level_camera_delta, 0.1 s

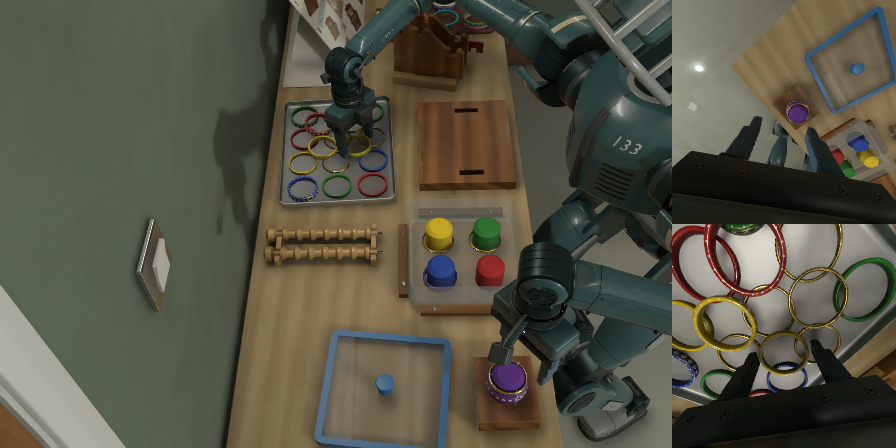R -54 1184 1182, 6 100 -6, 68 0 73, 72. L 188 962 514, 1 100 0, -59 0 81, 60. Base. Camera 1209, -7 78 63, 100 8 0

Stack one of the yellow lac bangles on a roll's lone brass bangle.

R500500500500500500488
